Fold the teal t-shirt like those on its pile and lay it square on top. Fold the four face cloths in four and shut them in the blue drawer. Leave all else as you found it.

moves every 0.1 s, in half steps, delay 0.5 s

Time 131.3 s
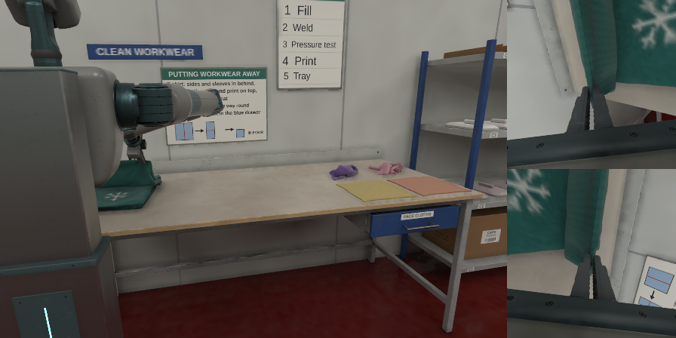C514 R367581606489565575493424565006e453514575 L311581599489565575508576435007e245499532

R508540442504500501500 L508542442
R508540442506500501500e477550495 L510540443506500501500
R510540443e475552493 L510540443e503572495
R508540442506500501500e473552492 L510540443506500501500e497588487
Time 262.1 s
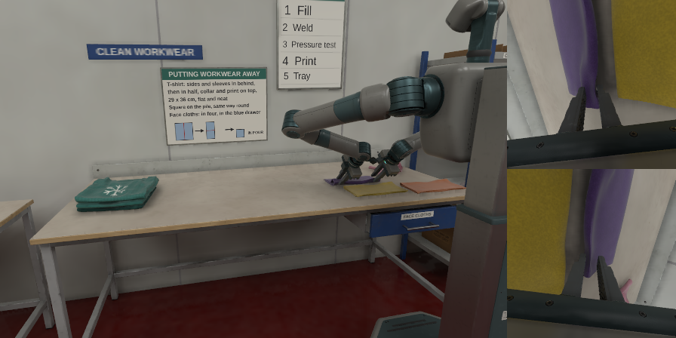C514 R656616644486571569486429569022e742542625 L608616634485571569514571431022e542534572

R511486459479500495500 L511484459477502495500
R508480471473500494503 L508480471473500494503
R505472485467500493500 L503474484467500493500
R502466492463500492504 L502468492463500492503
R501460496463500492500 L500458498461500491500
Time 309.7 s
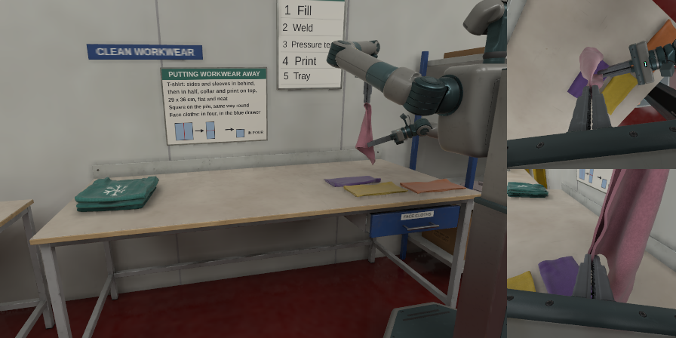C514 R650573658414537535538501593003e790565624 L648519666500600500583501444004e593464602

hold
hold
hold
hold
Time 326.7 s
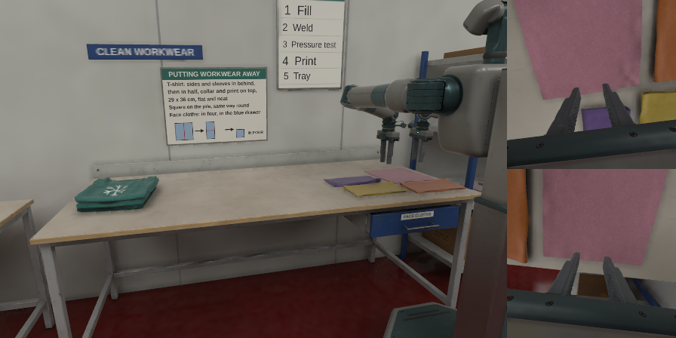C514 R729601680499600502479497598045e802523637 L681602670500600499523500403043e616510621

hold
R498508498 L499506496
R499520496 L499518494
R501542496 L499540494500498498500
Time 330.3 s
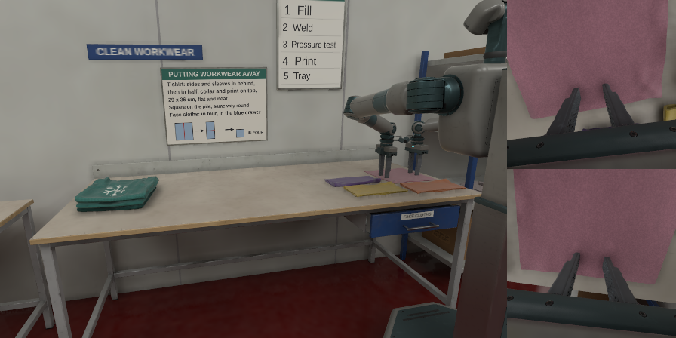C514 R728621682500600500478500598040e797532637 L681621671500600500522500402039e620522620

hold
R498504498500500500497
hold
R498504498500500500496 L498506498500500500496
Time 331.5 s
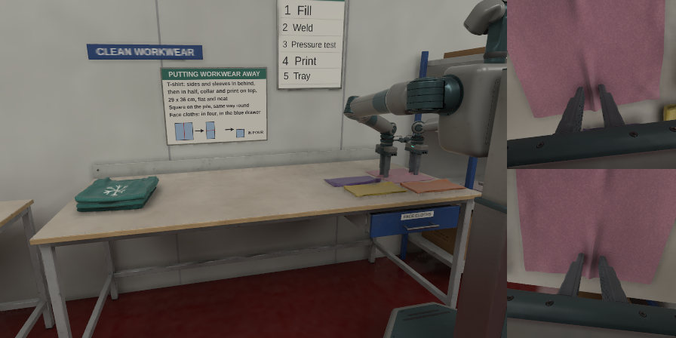C514 R728621682500600500479500598028e797532637 L681621671500600500522500402027e620522620

hold
R500504498500500500497 L498504498500500500497
hold
R499504496500500498496 L498506498500500500496
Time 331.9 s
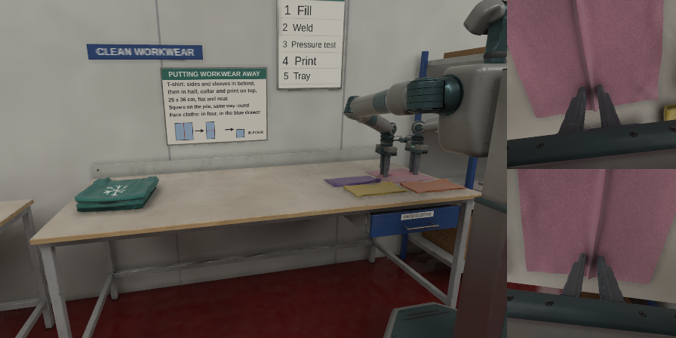C514 R728621682500600500479500598022e798532637 L681621671500600500522500402021e620522620

hold
R498504498498500500497 L498504498498500500497
hold
R498504498500500500497 L498504498500500498497
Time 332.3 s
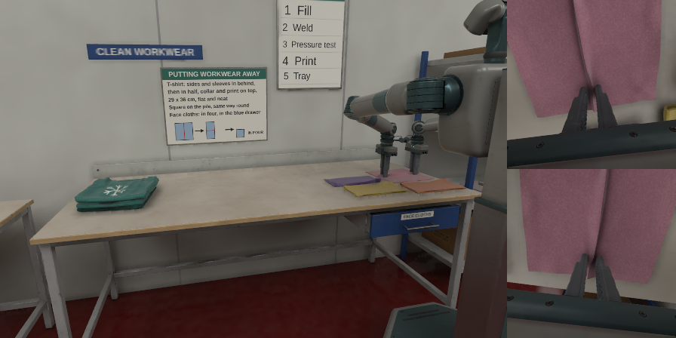C514 R728621682500600500479500598016e798532637 L681621671500600500522500402015e620522620

hold
R499504496500498500497
L498506498500500500500
L498504498500500500497
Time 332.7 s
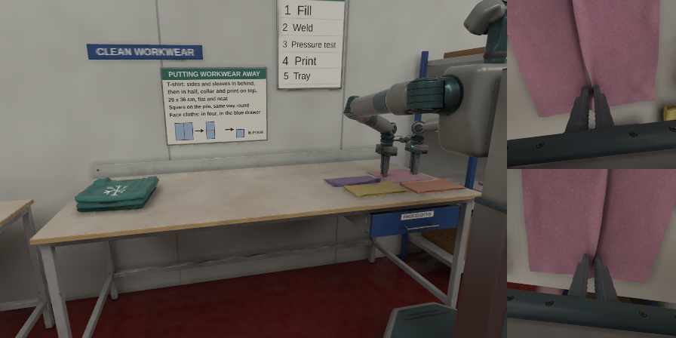C514 R728621682500600500479500598011e797532637 L681621671500600500522500402010e620522620

hold
hold
R501504496500500498506
hold
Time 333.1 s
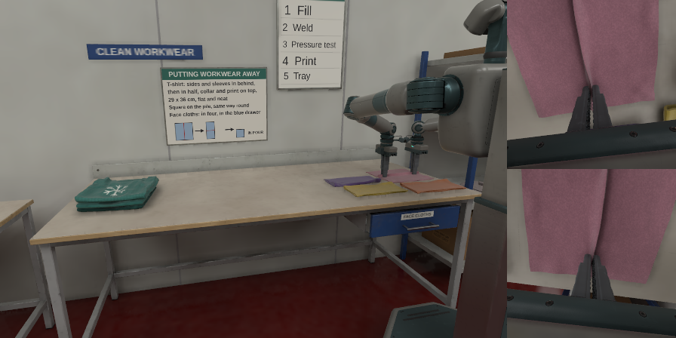C514 R728621682500600500478500598004e797532637 L681621671501600500522500402006e620522620

L497506497500500500506
R498506498
hold
hold
hold
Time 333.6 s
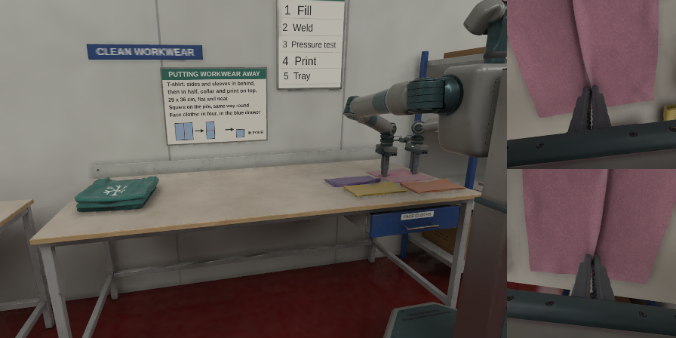C514 R728621682500600500478500598005e797532637 L681621671501600500522500402004e620522620

L498504498
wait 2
R501496496502500500500 L497496497502500500500
R501484496503500503500 L496484499504500501500
R498468498507502504500 L496466499508500502500
R498448498511502504500 L498448502512502503500
R498432500516502503500 L497432503515502505500
R498422500520502504500 L497424503517502506500
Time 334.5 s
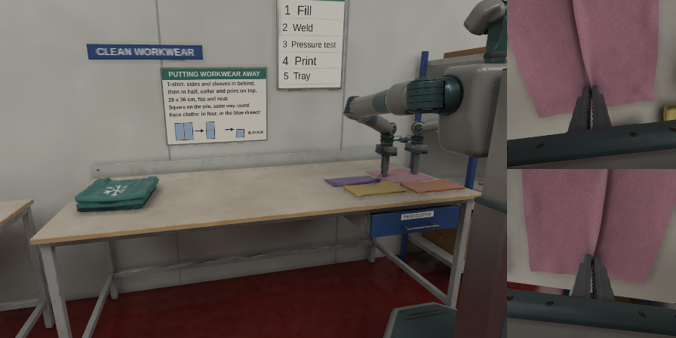C514 R728621682501600501478500598005e797532637 L681621671500600501522500402005e620522620

R497420503522500505500 L496420509521500507500e488436499
R496420509525500505500 L496420511525500505500
R495420513529500506500 L495420513529500506500
R495420515529500506500 L495420513529500506500
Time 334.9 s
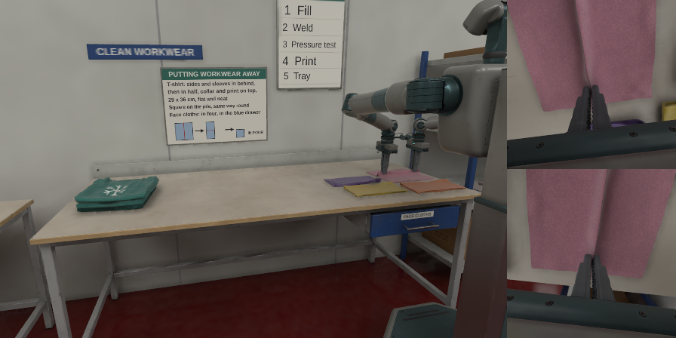C514 R728614682498600506479493598005e802529636 L681614672499600507521507402005e617516620

R495424515529500506500 L495426513527500506500
R495434515525500505500e522476492 L495434513525500505500
R496448511522500505500e515478495 L496448511522500505500
R496462509516500503500e511486496 L496462509518500504500
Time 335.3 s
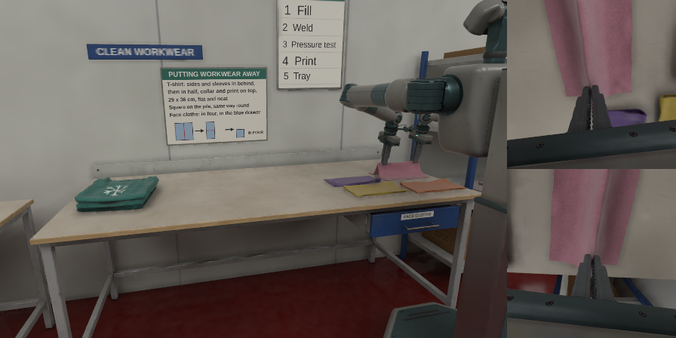C514 R728601683496598521480479596005e807523634 L680601674496598521520521404005e614505620

R495476503510500502500 L497476503
hold
hold
L498498498
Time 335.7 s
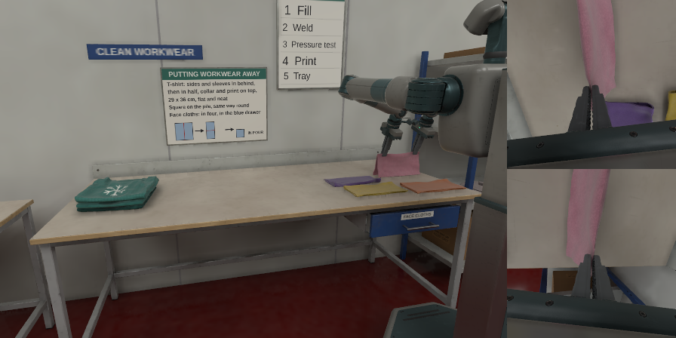C514 R727590686492593536481464591005e812519632 L680590676493593535519536409005e612497619

hold
hold
hold
hold
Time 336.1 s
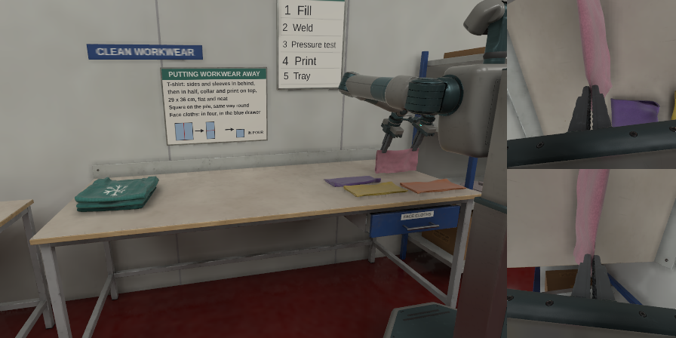C514 R727587687492592539482460590005e812518632 L680587677492592539519540410005e612495619

hold
hold
hold
hold
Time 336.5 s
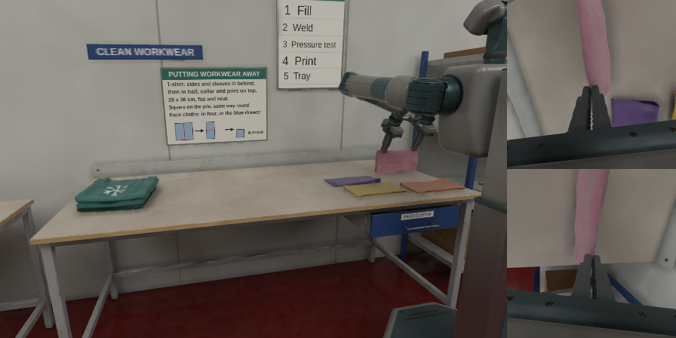C514 R727587687492592539481460590005e813518632 L680587677492592539519540410005e612495619

hold
hold
hold
R502504492504500501500 L499504494504502501500
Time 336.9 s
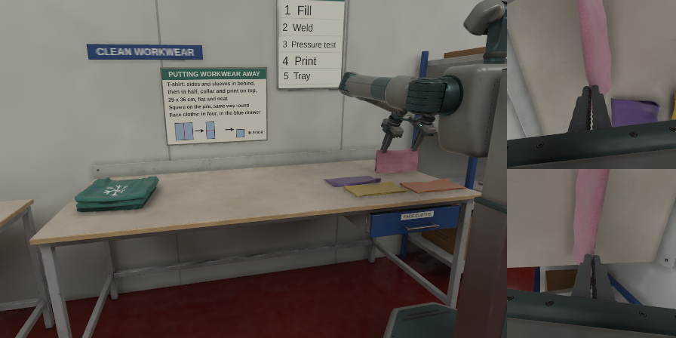C514 R727587687492592539481460590005e813518632 L680587677492592539519540410005e612495619

R503512486508500502500 L501510486508502502500
R505522477514500503500 L503522476514502503500
R507530469516500503500 L507530469518500504500e507514504
R507540460518500504500 L508540461518500504500
R507546457518500504500 L510548455518500504500
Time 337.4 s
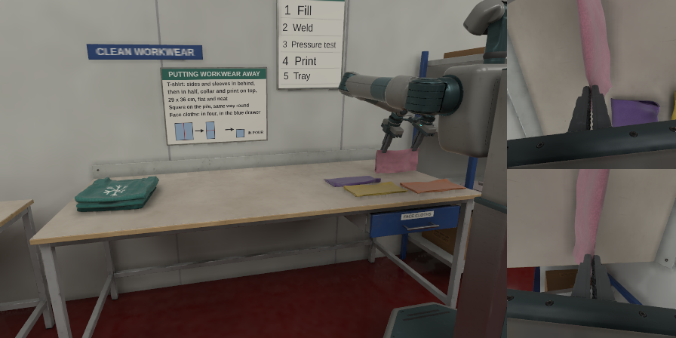C514 R727587687491591540482459590005e813518632 L680587677492591540519540410005e612495619

R508552453518500504500 L508552453518500504500
R509552451518500504500 L509554451518500504500
R509550449518500504500 L509552449518500504500
R509550447518500504500 L509550447518500504500
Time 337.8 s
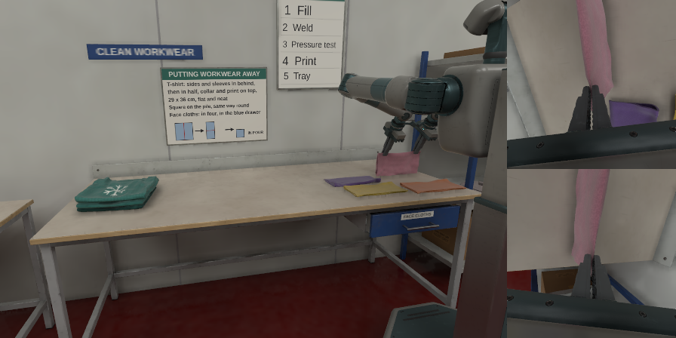C514 R728592683490588547482452586005e816523629 L681592673490588547517548414005e613497619

R510548445516500503500 L510548445516500503500
R510546443516500503500 L512546443516500503500
R511542441516500503500e512544474 L513544441516500503500e536554506
R511542441516500503500 L511542441516500503500
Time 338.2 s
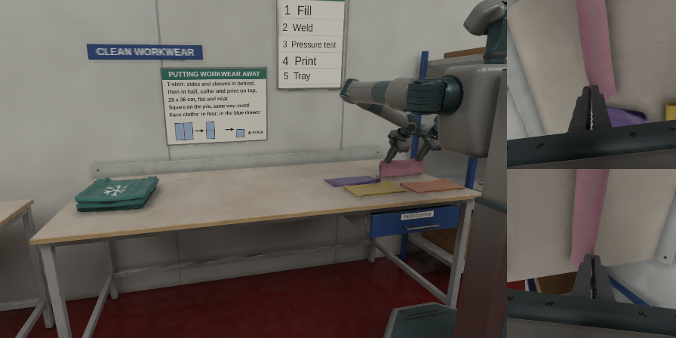C514 R730601675488582556483443581005e820531625 L682601665489582556516557420005e616505620

R510536443514500503500 L510536443514500503500
R509532449512500503500 L509532449512500503500
R507524459 L509524459508500502500
R505516468506500501500 L505516468506500501500
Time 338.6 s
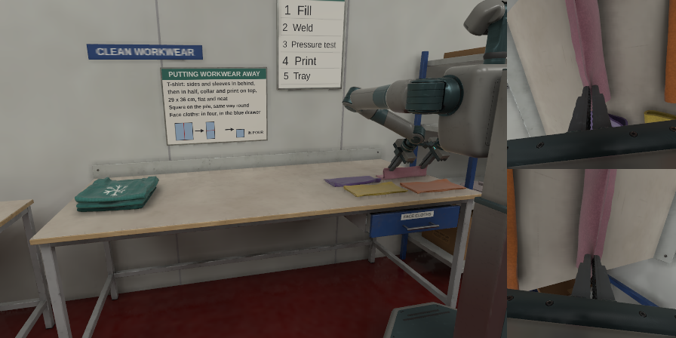C514 R732610665487577563485436575005e823540620 L684610656487576563515565425005e620515621

R502508480 L502508482
L500504490
hold
hold
